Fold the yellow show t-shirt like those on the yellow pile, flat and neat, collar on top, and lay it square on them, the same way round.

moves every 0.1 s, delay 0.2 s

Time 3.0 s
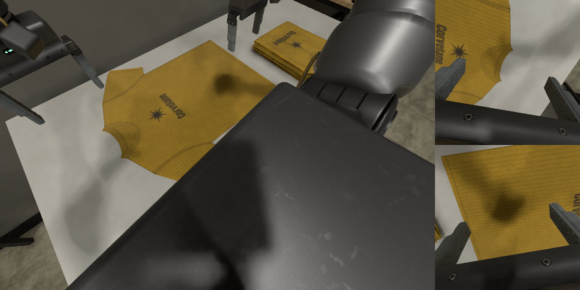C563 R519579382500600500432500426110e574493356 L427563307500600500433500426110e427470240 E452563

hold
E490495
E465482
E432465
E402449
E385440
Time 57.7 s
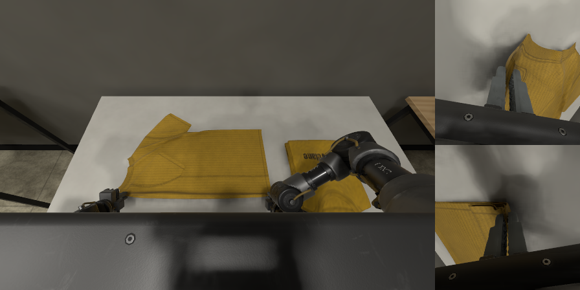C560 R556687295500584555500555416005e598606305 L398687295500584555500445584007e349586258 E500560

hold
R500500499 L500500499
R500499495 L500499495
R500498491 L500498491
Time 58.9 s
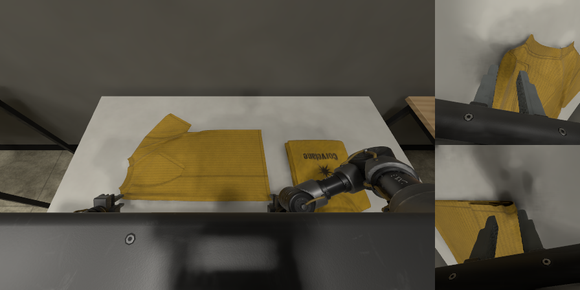C560 R556681288500584554500554416032e611609293 L398681288500584554500446584032e347583253 E500560

R500478511 L500478511
R500476515498500501504 L500476516498500500504
R500475519498500501500 L500475520498500500500
R500477520497499500500 L501477521497500500500
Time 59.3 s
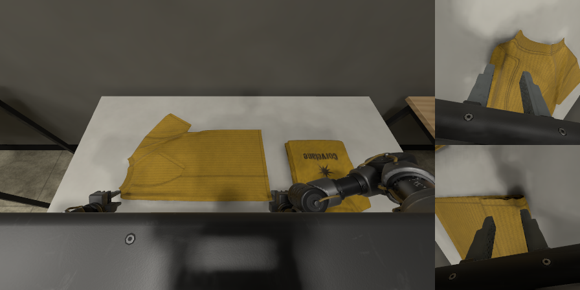C560 R556674291501585553500553415040e621605287 L398673291500585553500447585040e344576252 E500560

R499480519497499500500 L501481519497500500500
R498484518497499501500 L500485518496500500500
R498485518497500501500e510504478 L500487516496500500500
R499485520497500501500e502512479 L500487518496500499500
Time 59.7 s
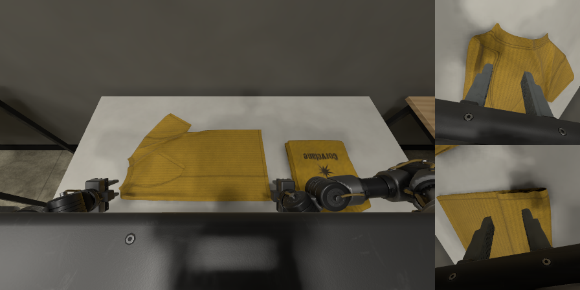C560 R556665298501587549500549413040e631600279 L398665299499586550500450586040e342567253 E500560

R500487521497500500500e494518484 L500488518496500499500
R500487523497500500500e488521490 L500488520495500500500
R500486528497500500500e480524496 L500487525494501501500
R501484534496500500500e475522507 L500484532494501500500e508490535
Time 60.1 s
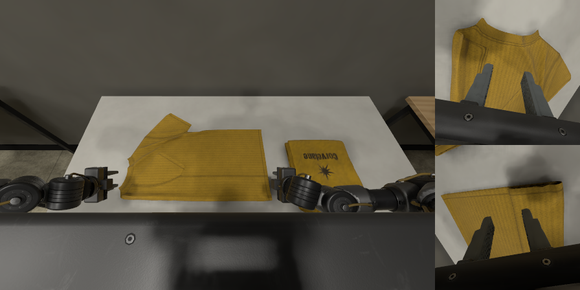C560 R556660306500589545500545411040e630607272 L398660306500589546500454589040e342562258 E500560

R501483540495500500500e471516519 L499482538494500500500
R499483542494500500500e470512524 L499482542493500501500
R498484542494500500500e470513519 L500484542493500501500
R498486540495500499503e470515513 L501486540494500500500
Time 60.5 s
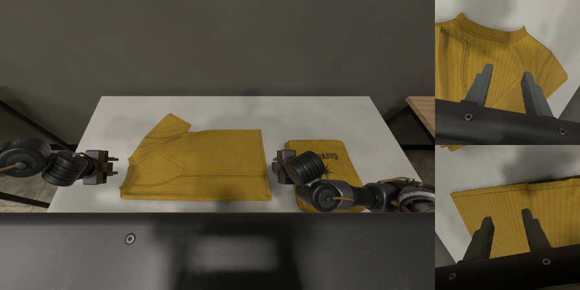C560 R557653319499592539500539408040e619614277 L398653319501592539500461592040e346558272 E500560

R499489531496500499500e474515505 L501489530496500500500
R497491522e473521493 L501492521497500500500
R498494515499500500500e463534475 L500495514
R501498508e468530473 L500497508
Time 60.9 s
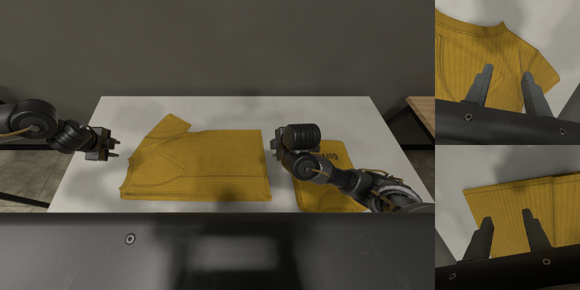C560 R556647334500595532500532405043e608621278 L398647334500595532500468595040e350555282 E500560

R503501502500501500500e483516483
Re497503495
hold
hold
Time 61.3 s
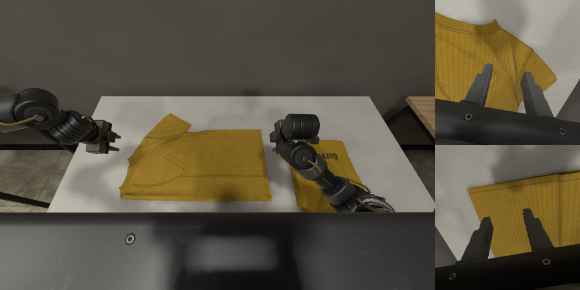C560 R556647336500595531500531405043e600629272 L398647336500595532500468595040e351554284 E500560

R500499500
R499498504501500499500 L500500500
R498495511504500497500
R495492520508499496500
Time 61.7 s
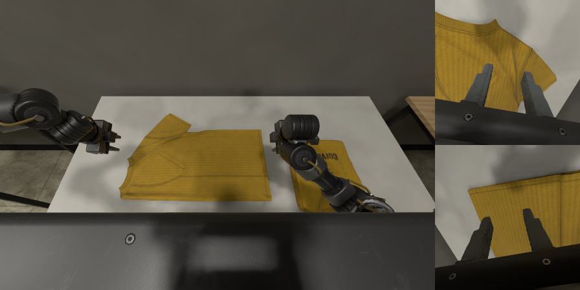C560 R556647336500595532500532405043e600628272 L398647336500595532500468595040e351554284 E500560

R492486529512498495500
R488481538516497494500
R483475545520496494500
R476469550524494494500
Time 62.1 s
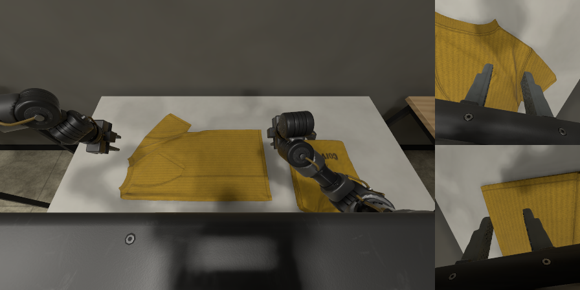C560 R553642348506589546505545411043e600626279 L398647336500595532500468595040e351554284 E500560

R468463552527491495500
R459459552529488497500
R450457548529484499500
R441459541527479501500e503466535
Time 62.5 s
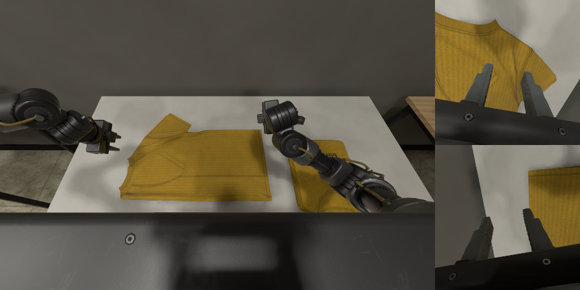C560 R544630365507571570516569429043e601616293 L398647336500595532500468595040e351554284 E500560

R435465531524474502500e503464533
R434477519518470502500e504460532
R437490509511468501500e505454531
R446507501502468501500e504449530
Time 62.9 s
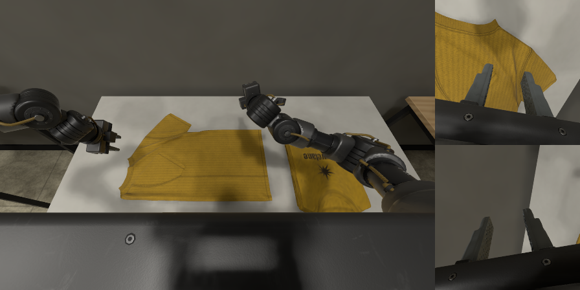C560 R517614382478540589532589468043e602600307 L398647336500595532500468595040e351554284 E500560

R459525496492470499500e501445529
R477540493481475497500e497445527
R497546494472482494500e494446524
R519546495466492491500e489449521
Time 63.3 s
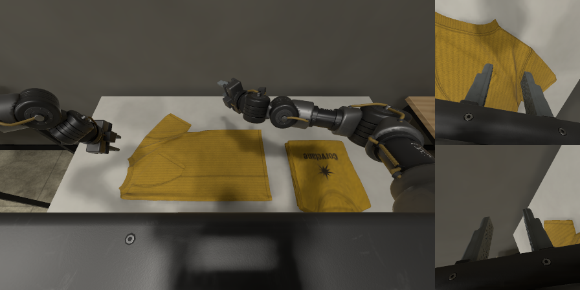C560 R501620382449542575542588479043e601580319 L398647336500595532500468595040e351554284 E500560

R537539497464502488500e487451518
R549529497464510487500e486453515
R558518497465517486500e484454513
R563505497468522485500e485459510
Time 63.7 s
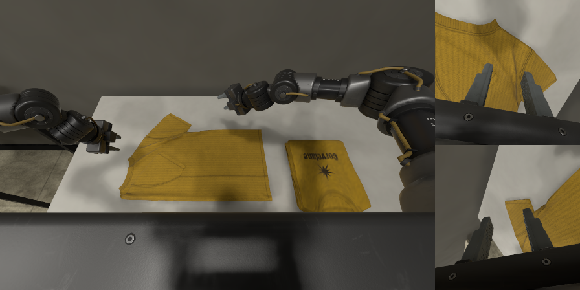C560 R509637380451574545553567448043e597562326 L398647336500595532500468595040e351554284 E500560

R564494496472526484500e485461508
R560486494476528485500e486465505 Le500499500
R553480494480528486500e486467504
R546479493483526488500e489472502
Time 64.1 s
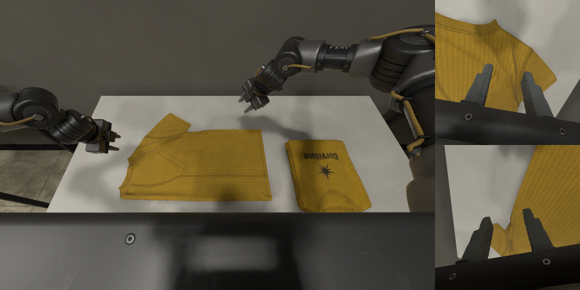C560 R533638378477595520540528413043e593546329 L398647336500595532500468595040e351554284 E500560

R536478493487523490500e491478501
R527482494491518492500e491484501
R518486496494513494500e495488500
R510492497496507497500e496492500
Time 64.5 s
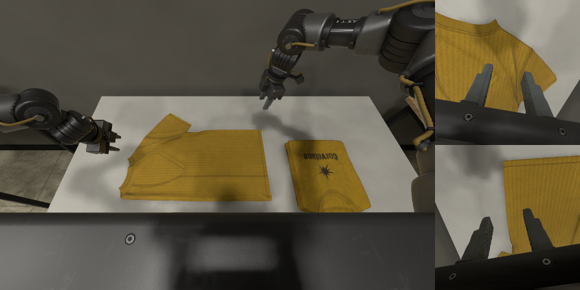C560 R550630376496600504509505401043e589537329 L398647336500595532500468595040e351554284 E500560

R504497498498503499500e498497500
hold
hold
L501500501499500501500
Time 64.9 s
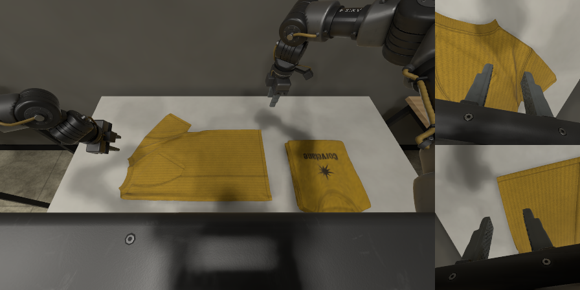C560 R554627375500600500500500400043e588535329 L398647336500595532500468595040e351554284 E500560

L505498506499501502500
L510495514498503502500
L516491523497506503500
L520489530497508505500
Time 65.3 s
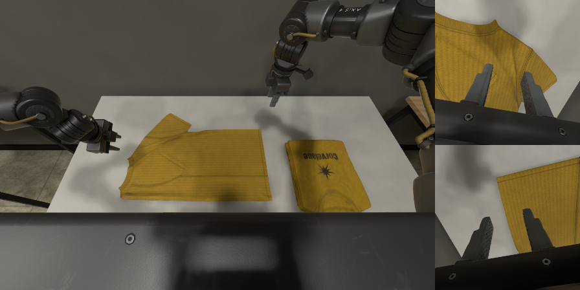C560 R554627375500600500500500400043e588535329 L399646338499595531502469595040e353554288 E500560

L523488534497509506500
L523488534496509506500
L523487533496509506500
L522487533496508506500
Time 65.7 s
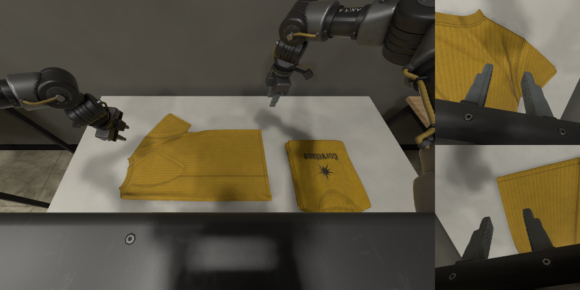C560 R554627375500600500500500400043e588535329 L407642350496596527514474596040e364551302 E500560

L522487534497508506500e538487534
L522487533497508506500
L523487534497509506500
L523488533496509506500
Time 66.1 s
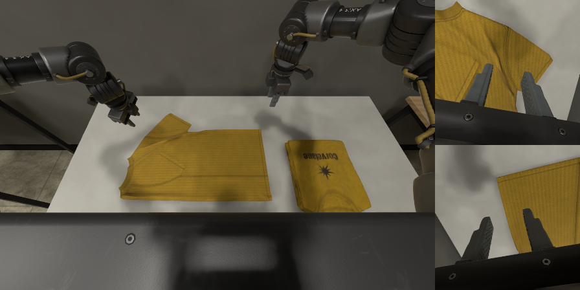C560 R554627375500600500500500400043e588535329 L416637363491597522527481594040e379547316 E500560

L523488533496509506500e547485525
L522487533496509506500e551481523
L522487534497509506500
L522487534497508506500
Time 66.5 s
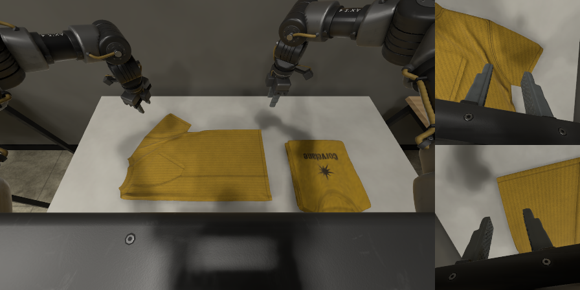C560 R554627375500600500500500400043e588536329 L425633376486597518540489591040e397542326 E500560

L521488531497508505500
L518489528497507505500
L514492522498506504500
L511493516499504503500
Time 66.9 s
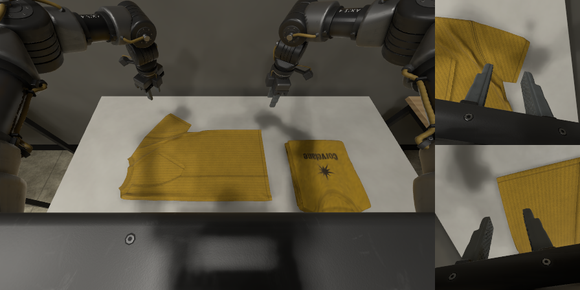C560 R554627375500600500500500400043e588535329 L433628389481597515550497586040e418540331 E500560

L505496508
L501498503
L499500500
hold
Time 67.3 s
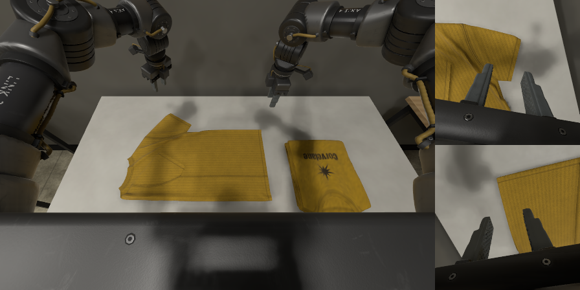C560 R554627375500600500500500400043e588535329 L437625395478597514554500584040e427541333 E500560

hold
R501501500 L500501500
R501505500e500507500 L500506500e499505500
R500512500e500514500 L500513500e499512500
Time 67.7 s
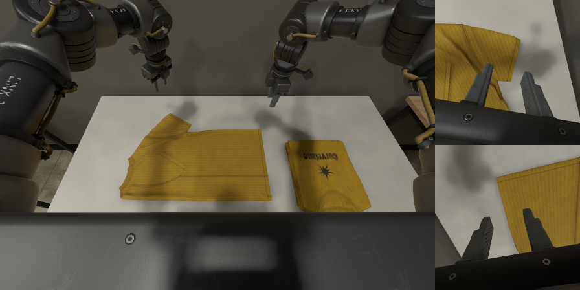C560 R554627375500600500500500400043e588536329 L437625395478597514554500584040e428541333 E500560

R499520500e500520500 L500520500e499519500
R500525500e500523500 L500524501e500523500
R500528500e500526500 L500528500e500526500
R500527500e500527500 L500527500e500526500
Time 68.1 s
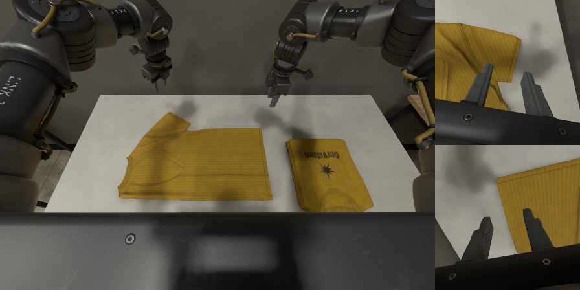C560 R554628375500600500500500400043e588537329 L437626395478597514554500584040e427542333 E500560

R500525500e500526500 L500525499e499525500
R500524500e500524500 L500523500e499524500
R500523500e500523500 L500523499e499524500
R500522500e500522500 L500523500e500523500
